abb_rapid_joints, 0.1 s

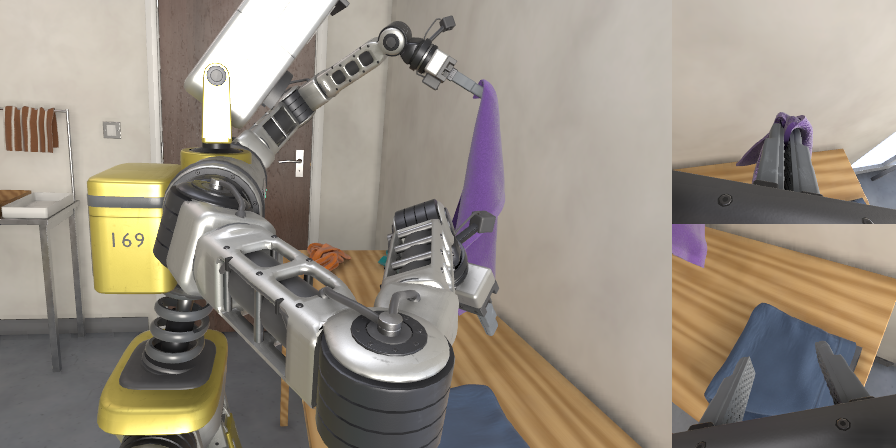R joints 74 63 -72 137 -117 63 -143, 410 -121 1063, 52 43 -74, 64 -77 0, 60. L joints 136 59 -97 91 94 -63 21, 549 278 1392, 85 -25 -47, -28 -96 0, 3. Torso joints 462. Base. Camera 124 -773 1363, 13 96 -24, 99 -12 5
T_ROB_R: MoveAbsJ [74.2,62.7,-72.2,137.0,-116.8,62.7,-142.7], vmax, fine, tool0;
T_ROB_R: g_MoveTo 59.6;
T_ROB_L: MoveAbsJ [135.5,58.9,-97.0,91.5,94.5,-62.6,21.2], vmax, fine, tool0;
T_ROB_L: g_MoveTo 3.4;
Set_torso [462.1];
Set_base [0.0,0.0,0.0];

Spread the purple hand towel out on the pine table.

T_ROB_L: MoveAbsJ [135.5,59.0,-97.0,91.5,94.6,-62.5,21.0], vmax, fine, tool0;
T_ROB_L: g_MoveTo 1.1;
